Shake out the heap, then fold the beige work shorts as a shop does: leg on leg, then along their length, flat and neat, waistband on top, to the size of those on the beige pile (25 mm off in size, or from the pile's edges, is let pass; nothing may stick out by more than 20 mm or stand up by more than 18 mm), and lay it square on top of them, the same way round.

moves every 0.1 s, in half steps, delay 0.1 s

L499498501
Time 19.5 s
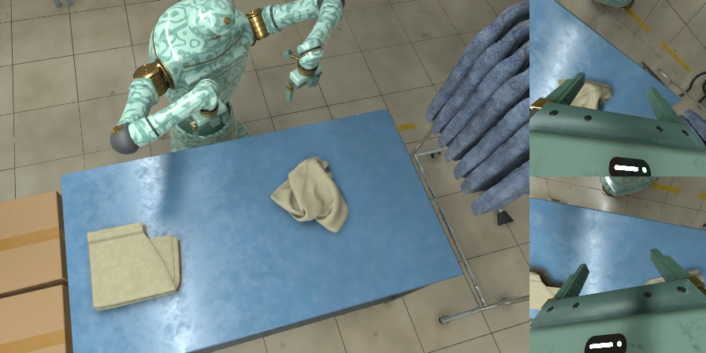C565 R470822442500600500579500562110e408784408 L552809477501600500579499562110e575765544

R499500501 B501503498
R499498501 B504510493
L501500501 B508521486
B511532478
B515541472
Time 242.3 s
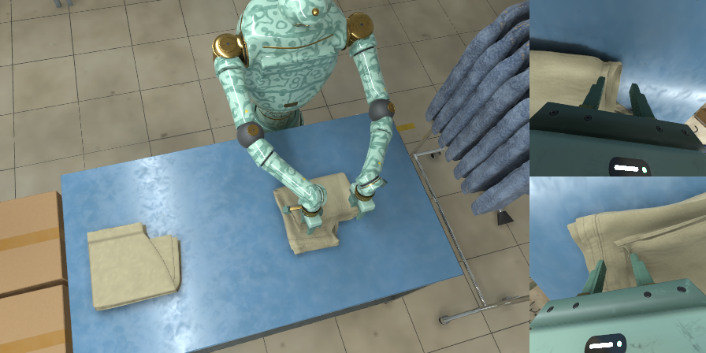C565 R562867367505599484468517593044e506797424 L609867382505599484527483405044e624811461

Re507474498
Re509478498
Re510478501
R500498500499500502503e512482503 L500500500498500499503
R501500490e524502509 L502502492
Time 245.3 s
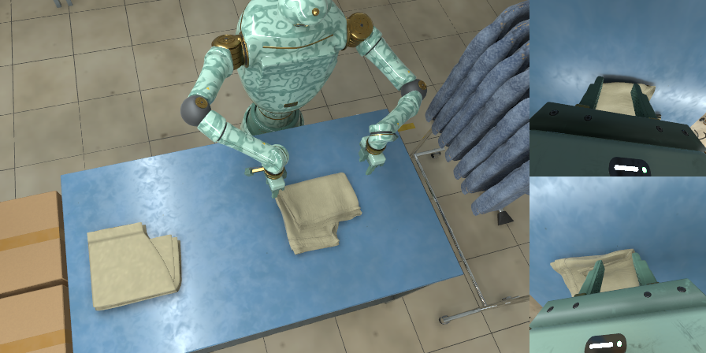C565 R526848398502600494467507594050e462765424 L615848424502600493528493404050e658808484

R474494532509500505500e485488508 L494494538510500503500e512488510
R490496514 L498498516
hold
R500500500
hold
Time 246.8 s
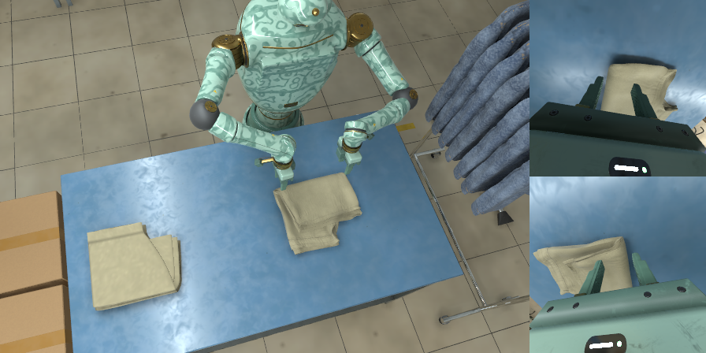C565 R537855406504599485468516593050e470767422 L595855424505599485527485405050e649813477

R530514504492500498500e519524493 L464514486490500497500
R516506500495500496500 L479506492
R504502501
hold
hold
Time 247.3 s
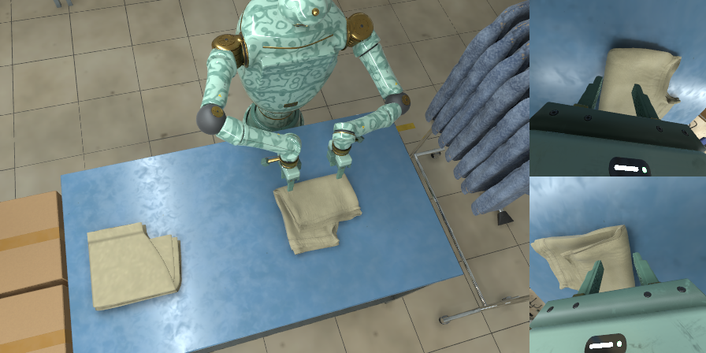C565 R543857407506598480468521593053e474771420 L589857421506598480527479406053e643817474

L499500502
hold
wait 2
R500514500498498499497 L502514501498500499497
R500530500496498499495e501530496 L504532501
R499544502496500499500e497548495 L504546501498500499500
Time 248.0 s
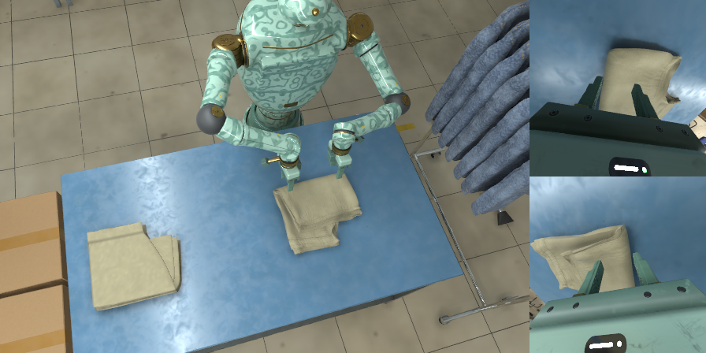C565 R543858407506598480468521592050e474771420 L589858421506598480527479406050e643817474

R499548502496500499500e495554496 L504550501496500499496
R499546502496500499500 L503548503496500499500
R499538502496500499500 L503540503496500499500
R499526502 L501530502
R499518502498500499497 L499520502
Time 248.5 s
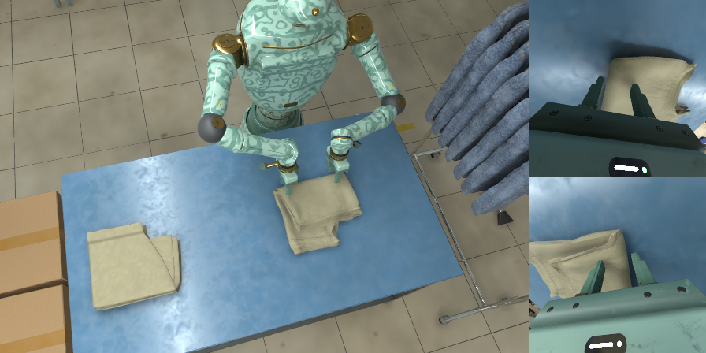C565 R543870407507597477468524591048e474783419 L590871421507597477527476407046e642825479

R500516500500500500497 L499516502
R500514500500500500497 L500514500500500500496
R500508500498500499500 L501508498498500499500
R501504498494500498496e496512501 L501502496496500499496
R501504496494500498500 L501500496494500498500
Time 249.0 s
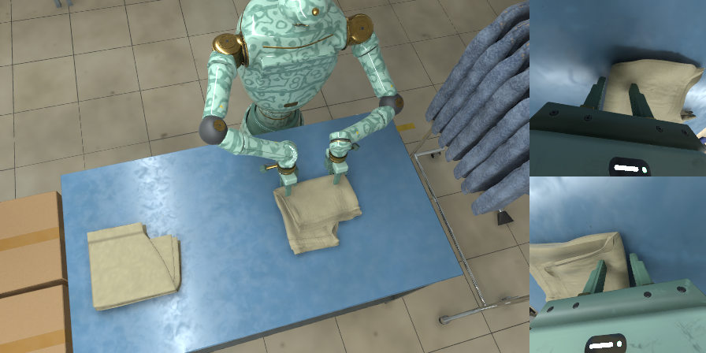C565 R543874407507597476468525591042e475785419 L590875421507597476527475407042e642827481

R502504494494500498496 L501500496494500498494
R502504492492500498500 L502500494494500498500
R502504492490500497493 L502500494492500498497
R503504490490500497500 L502500494492500498500
R502502492490500497497e496514501 L502500494492500498494
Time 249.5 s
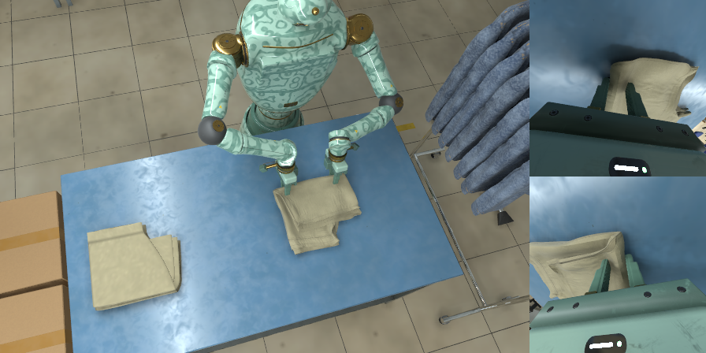C565 R543874406509595470468531590028e474787420 L591875420509595471526470408030e642828481

R505502491488500497500 L502500492490500497500
R504502495488502497500 L502500494490500497500
hold
hold
L502500499498500499500
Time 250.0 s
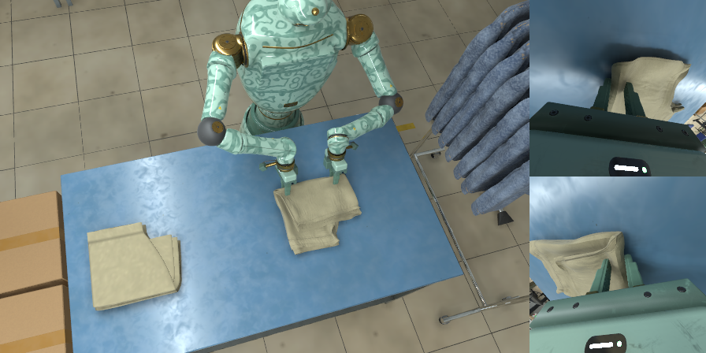C565 R543874405510592463469538587025e474788420 L591875419510593464525463411024e642829483

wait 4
L501502498
hold
hold
R502504494492500498495 L504502495494500498497
R502504494487498496490e493518502 L504502493488500497490
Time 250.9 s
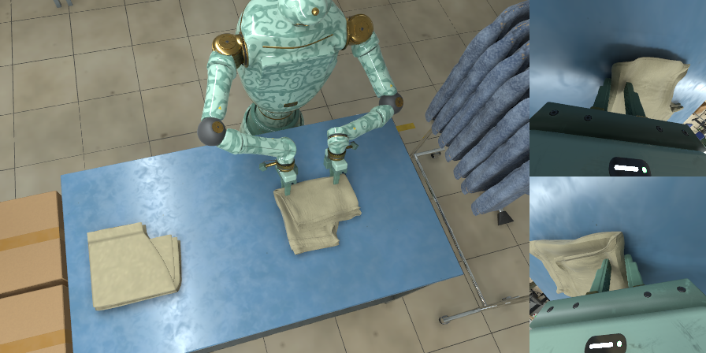C565 R543874405510592463469538587025e474788420 L591875419511593464525462411024e642829483

R504502495483498493500e488528505 L502502494485500496495
R502502494483500493496e490528506 L501502496485500496497
R502502494 L502502494490500497500
R502502494500502500500
L499502496498500499500
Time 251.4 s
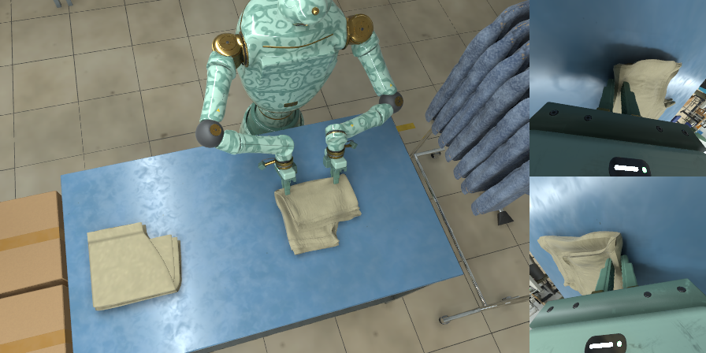C565 R544874404514587452471550582014e472793420 L592875418513588454524452416013e643830485

hold
hold
L501502498
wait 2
R501504498500500500493 L500502500500500500495
R501504498500500500493 L500504500500500500493
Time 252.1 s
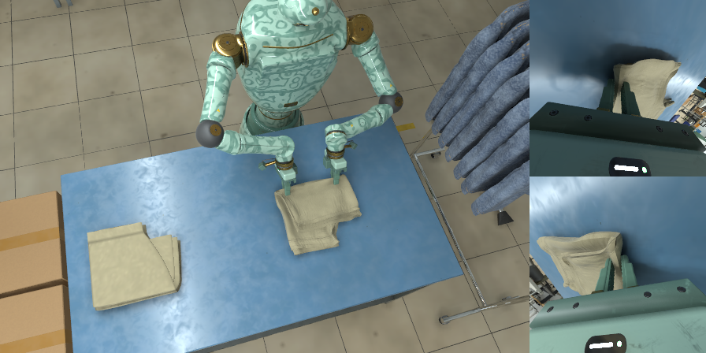C565 R544874404514587453471548583014e472793420 L592875417514587453524451416013e643831485

R498506499499500502495 L499506502502500501495
R498506501499500502495
hold
hold
L499508502502500501500
